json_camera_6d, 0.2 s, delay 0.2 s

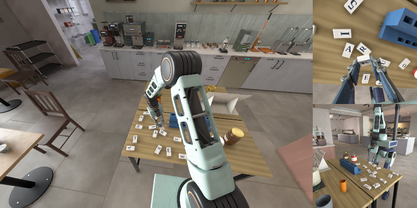R 29 152 808, 24 74 63, 89 -42 17, 31. Base. Camera 822, 0 -70 -71
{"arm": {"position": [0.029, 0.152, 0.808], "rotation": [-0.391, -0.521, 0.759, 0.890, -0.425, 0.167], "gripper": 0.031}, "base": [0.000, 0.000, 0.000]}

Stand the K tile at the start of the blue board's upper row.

{"arm": {"position": [0.073, 0.106, 0.820], "rotation": [-0.217, -0.723, 0.656, 0.970, -0.238, 0.060], "gripper": 0.021}, "base": [0.000, 0.000, 0.000]}
